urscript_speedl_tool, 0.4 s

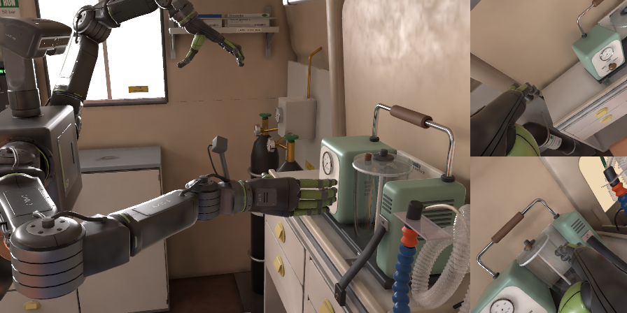R 130 313 848, 53 13 84, 85 -6 -53, 96, tips 15 -30 113, 21 123 113, 4 124 114, -13 124 110, -29 120 90. L -66 117 1202, 0 100 0, -99 0 -16, 96, tips 15 37 106, 21 -130 107, 4 -131 108, -13 -131 105, -31 -124 85. Camera 482, 0 29 96, 100 1 0

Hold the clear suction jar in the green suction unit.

speedl(in_tool([-0.049, 0.051, 0.041, -0.11, 0.31, 0.13]), a=5) # right
rq_move(0) # right
set_thumb([0.000, 0.000, 0.000]) # right
set_index([0.000, 0.000, 0.000]) # right
set_middle([0.000, 0.000, 0.000]) # right
set_ring([0.000, 0.000, 0.000]) # right
set_little([0.000, 0.000, 0.000]) # right
speedl(in_tool([0.000, 0.000, 0.000, 0.00, 0.00, 0.00]), a=5) # left
rq_move(0) # left
set_thumb([0.000, 0.000, 0.000]) # left
set_index([0.000, 0.000, 0.000]) # left
set_middle([0.000, 0.000, 0.000]) # left
set_ring([0.000, 0.000, 0.000]) # left
set_little([0.000, 0.000, 0.000]) # left
